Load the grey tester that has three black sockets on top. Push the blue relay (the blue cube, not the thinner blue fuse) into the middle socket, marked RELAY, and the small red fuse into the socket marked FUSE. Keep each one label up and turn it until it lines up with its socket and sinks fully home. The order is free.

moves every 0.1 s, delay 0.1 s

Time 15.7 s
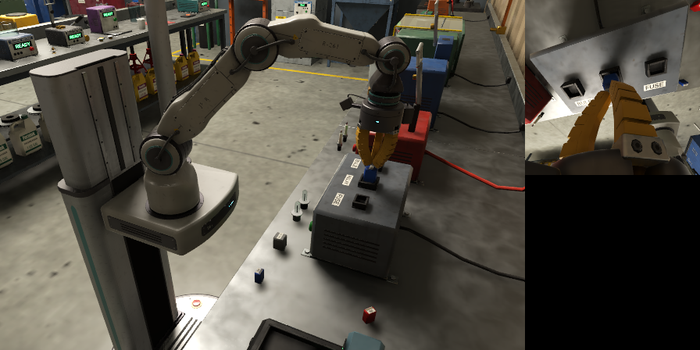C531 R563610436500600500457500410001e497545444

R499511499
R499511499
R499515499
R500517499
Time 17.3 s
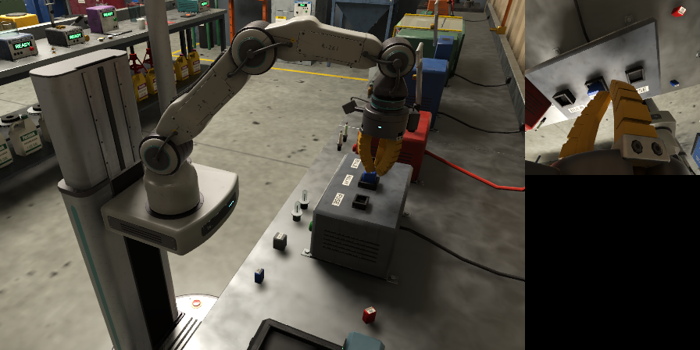C531 R561608419500600500447500415011e497546435

R492508447500511500500
R492512448500511500500
R492516449500511500500
R492522452500511500500
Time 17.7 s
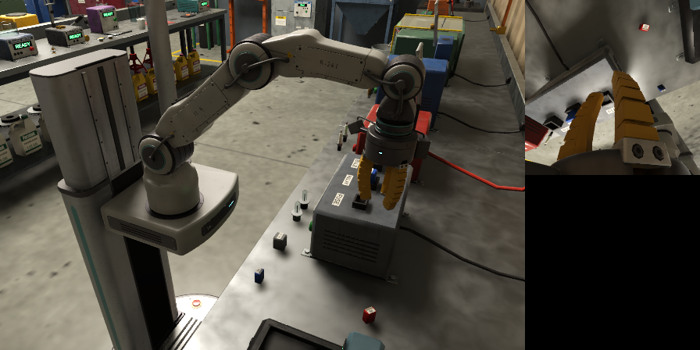C531 R558612396500600500433500426032e498552423

R493528455500511500500
R494534459500511499500
R495538464499512499500
R496542473500512499500
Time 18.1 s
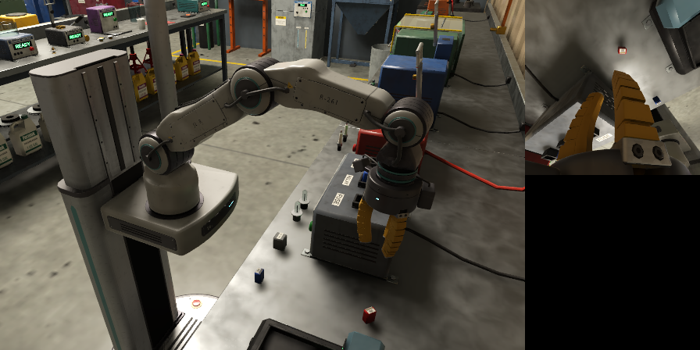C531 R554628375500600500420500440032e499561412

R497543481500511500500
R498538489500509500500
R499530494500508499500
R499519498499505499500
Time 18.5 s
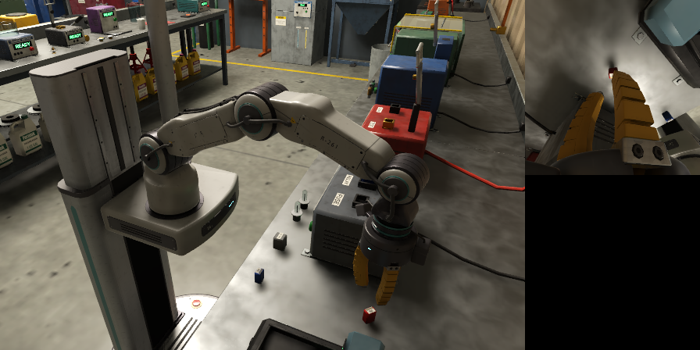C531 R553643370499600500413500451032e501568407

R499510500
R499504500500500500500
hold
hold
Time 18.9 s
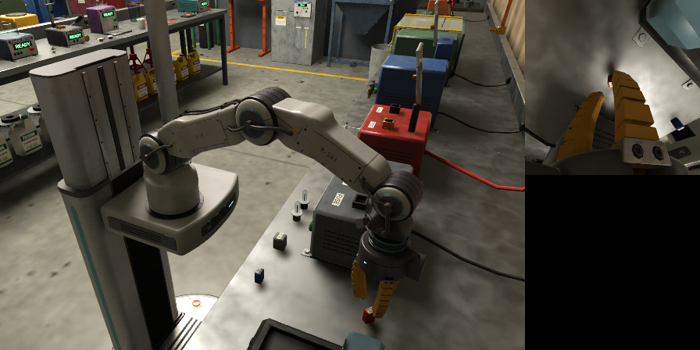C531 R553648369500600500411500454032e501569407

hold
hold
hold
R500500501
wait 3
R499507501500503500500
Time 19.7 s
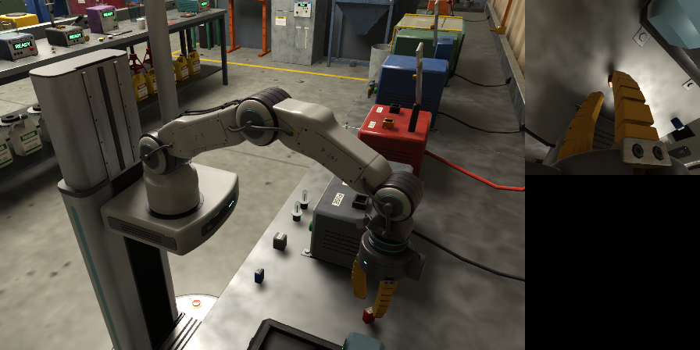C531 R553648369500600500411500454032e502569407

R499516502500505500500
R499519502500504500500
R499517501500503500468
R499512500
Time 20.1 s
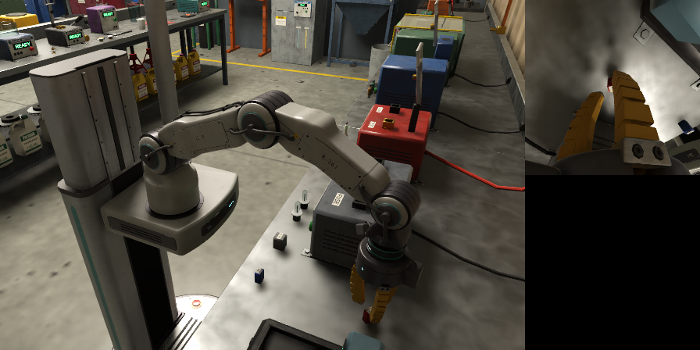C531 R553654370500600500409500459032e503571407

R499507500
hold
hold
hold
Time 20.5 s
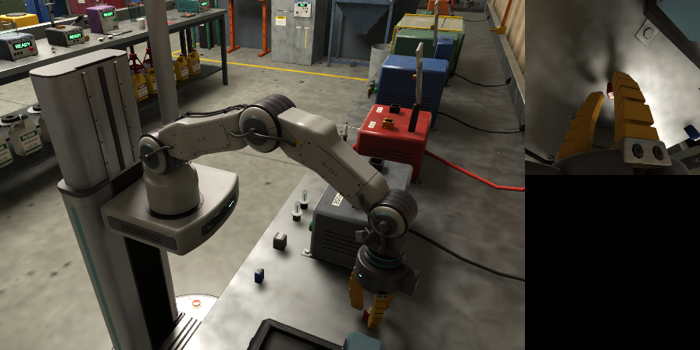C531 R553657370500600500408500460026e503572406

hold
hold
hold
hold
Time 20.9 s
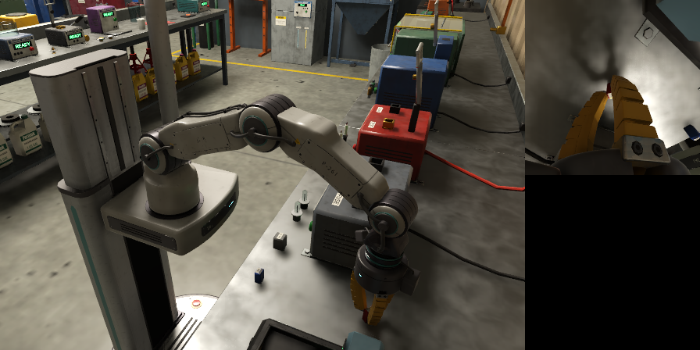C531 R553657370500600500408500460016e503572406

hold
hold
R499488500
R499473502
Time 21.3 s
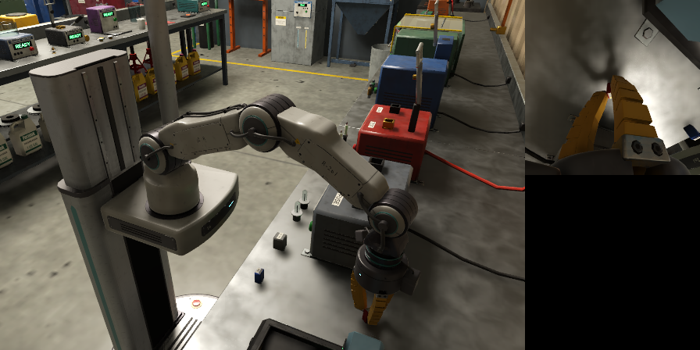C531 R553656370500600500408500460016e502571407

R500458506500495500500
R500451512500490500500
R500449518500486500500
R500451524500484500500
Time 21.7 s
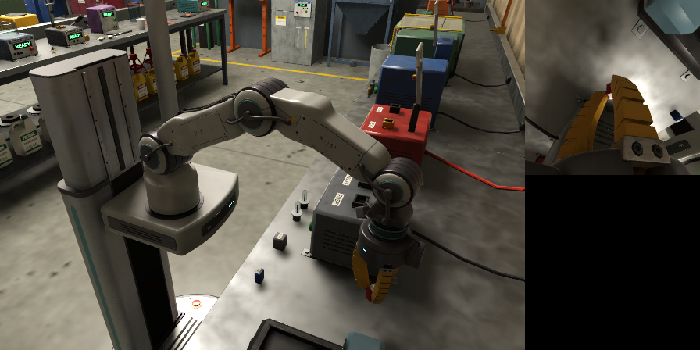C531 R553637374500600500413500451019e499560412

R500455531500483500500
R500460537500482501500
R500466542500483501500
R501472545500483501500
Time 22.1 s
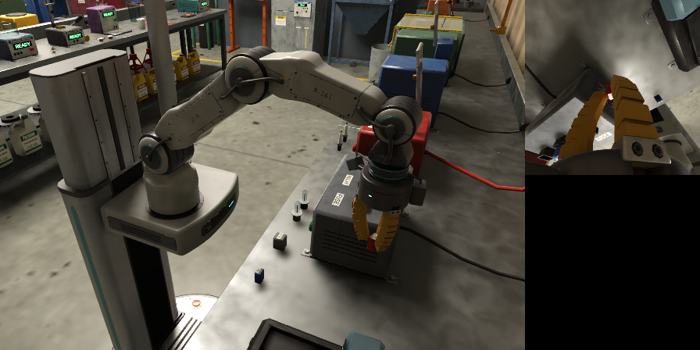C531 R554616391500600500431500427019e495549423

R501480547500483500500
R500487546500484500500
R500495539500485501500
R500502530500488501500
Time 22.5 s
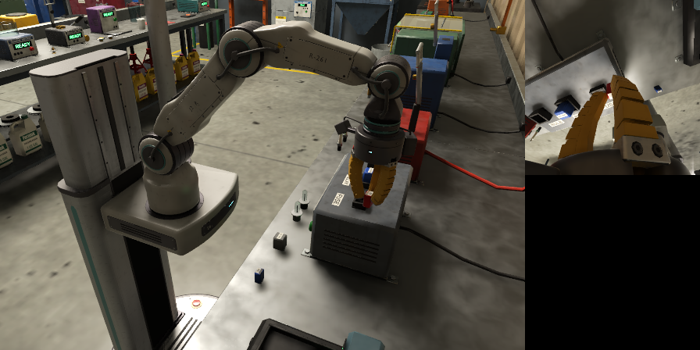C531 R554610410501600500449500414017e492543433

R500505517500493500500
R500506507500497500500
hold
hold
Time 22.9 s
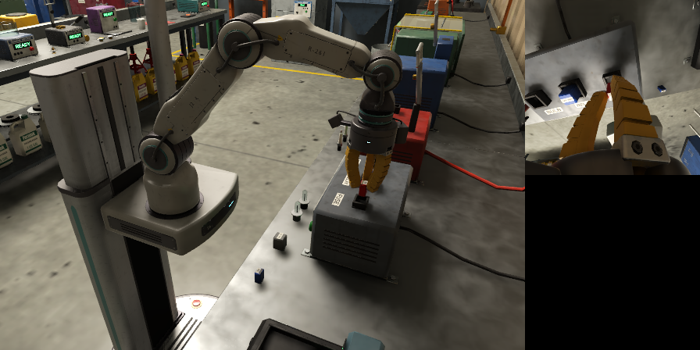C531 R554612417500600500458500409016e491542436

hold
R499500499
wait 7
R499500498
hold
hold
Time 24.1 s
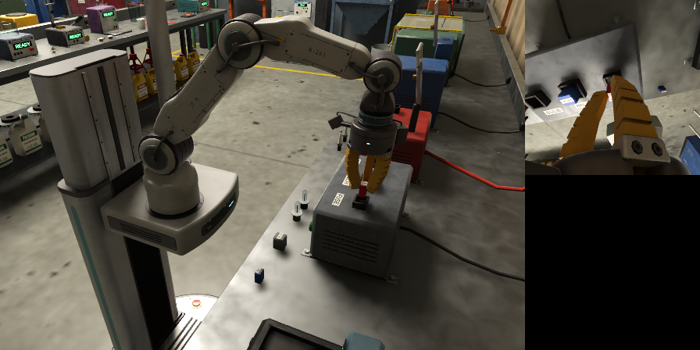C531 R554612416500600500458500409016e491542436

hold
R500503499500499500500
R499507498500498500500
R499509498500494500500
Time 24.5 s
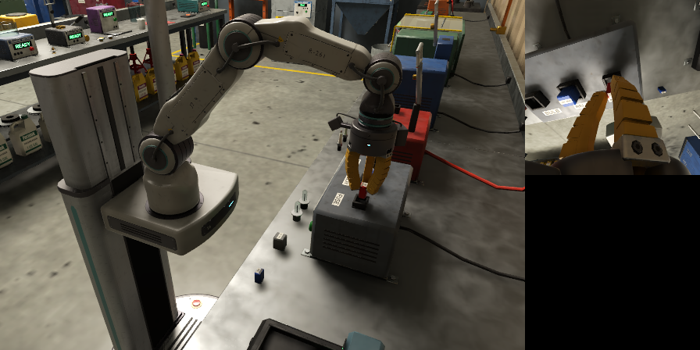C531 R554614416500600500459500409016e492542435

R499509499500491500500
R499507500500493500500
R500505499500498500500
R500505499500505500500
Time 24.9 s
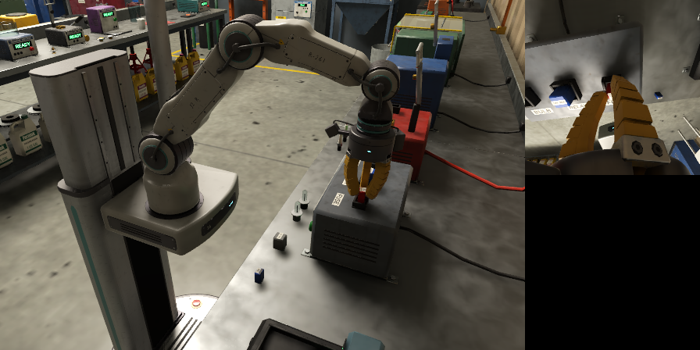C531 R554616416500600500467500406016e492542435

R500505499500510500511
R500503498500507500500
R500501498
hold
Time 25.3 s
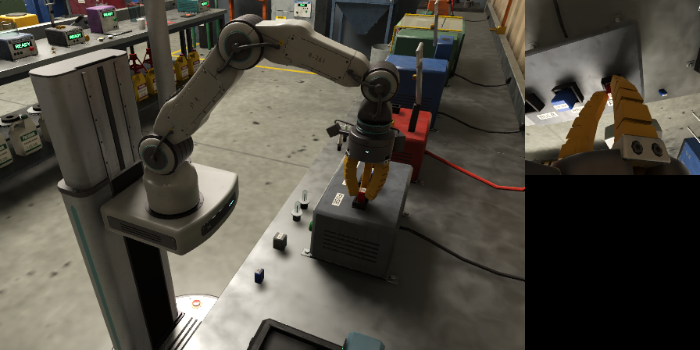C531 R554617416500600500460500409019e492542435

R500501498500501500500
hold
hold
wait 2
R499490499
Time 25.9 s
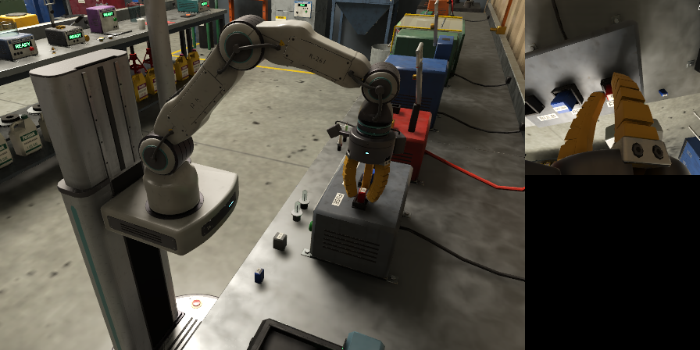C531 R554617416500600500459500409026e492542435

R499482498500500500474
R499486498
R499494499
hold
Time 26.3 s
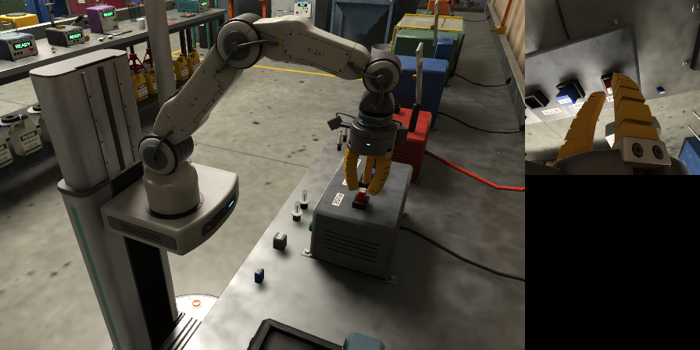C531 R554612416500600500459500409022e491542435

hold
hold
hold
hold
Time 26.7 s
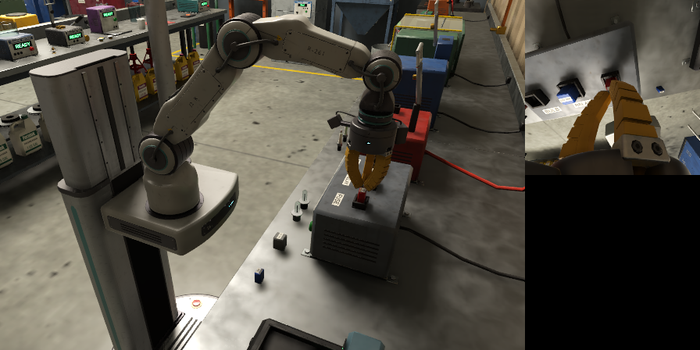C531 R554612416500600500459500409001e491541435

hold
hold
R500504499
R500509499
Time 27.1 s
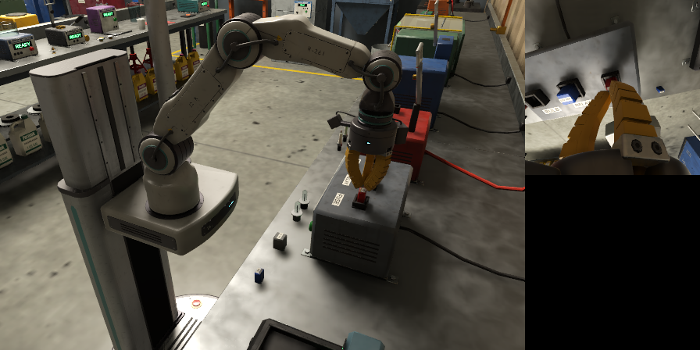C531 R554612416500600500459500409001e491542435

R499511499
R499511500
R499513499
R500515499
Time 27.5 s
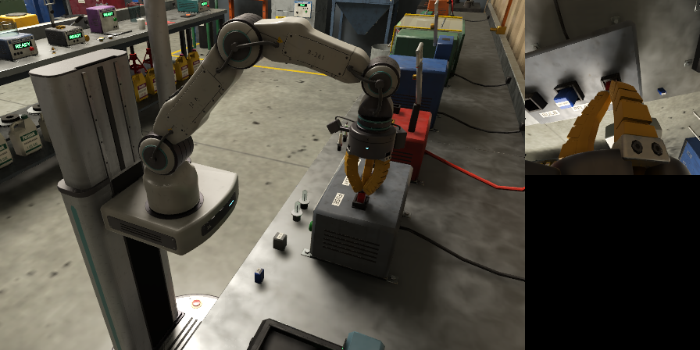C531 R554615416501600500459500409001e491542435

R500516499
R499517499
R499517499
hold
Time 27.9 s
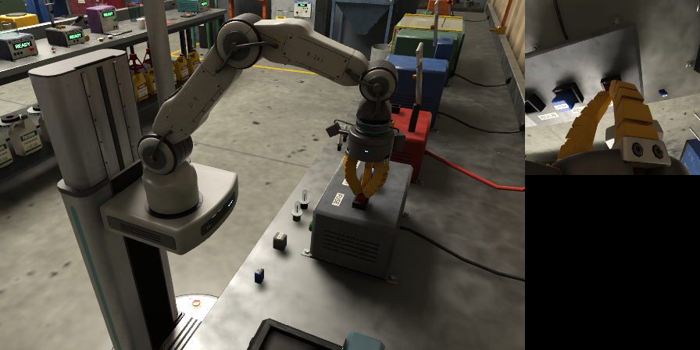C531 R554616416502600499459500409001e491542435

hold
R499505498
R499492499501500502540
R496474500500500501540
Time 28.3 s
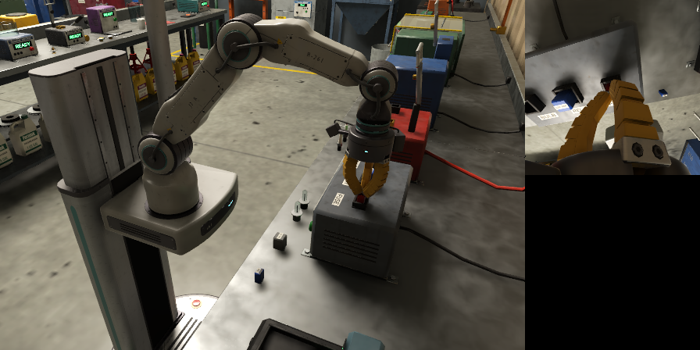C531 R554616416500600500459500409001e491542435

R491459501500500500540
R481457505500500500540
R474463507500500500540
R476472507500500500540
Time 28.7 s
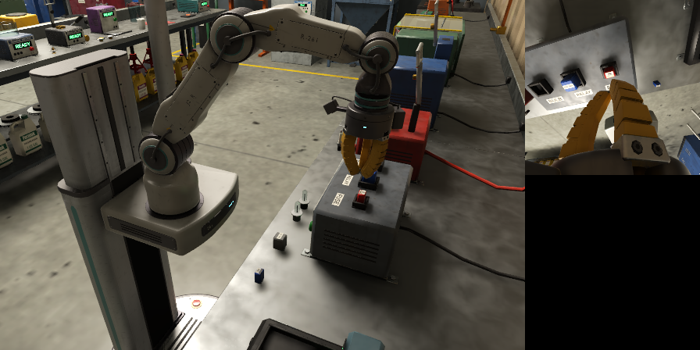C531 R547598418501600500459500409017e483536438

R482481505500500501540
R491491502500500501540
R497498500500500501540
R500500499500500500540
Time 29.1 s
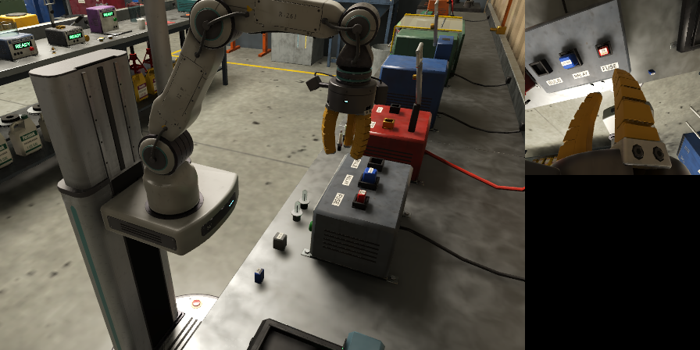C531 R542592420500600500459500409047e478533439

R501500499500500500540
R500500499500500500540
R500501499500500500532
hold
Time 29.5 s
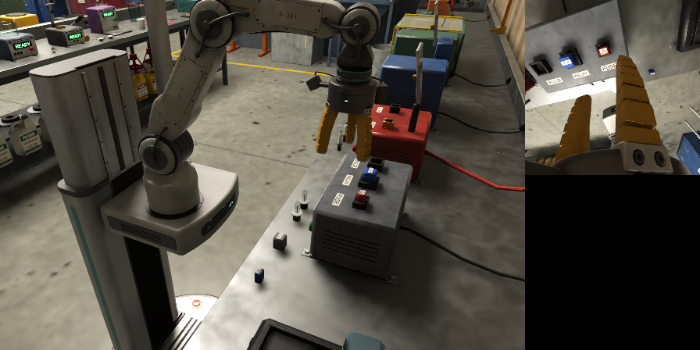C531 R542593420500600500459500409085e478533439

hold
hold
hold
hold
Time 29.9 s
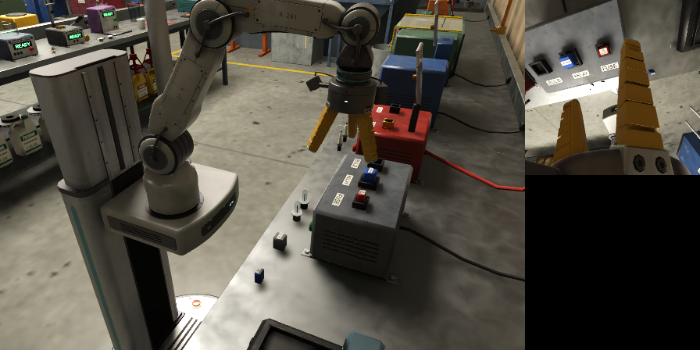C531 R542593420500600500459500409100e479533439

hold
hold
hold
hold
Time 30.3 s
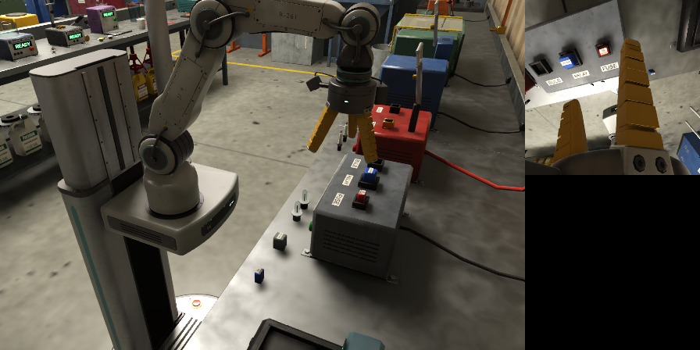C531 R542593420500600500459500409100e479533439

hold
hold
hold
hold
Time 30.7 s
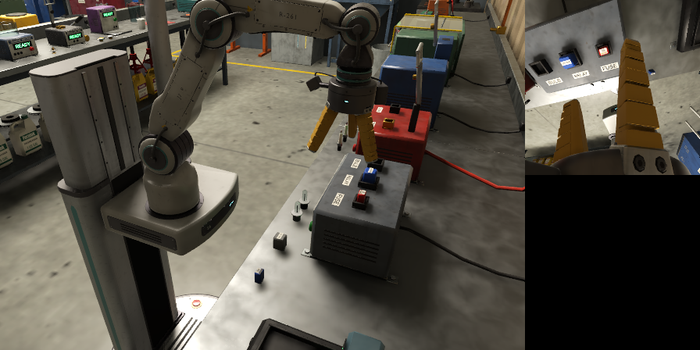C531 R542593420500600500459500409100e479533439

done
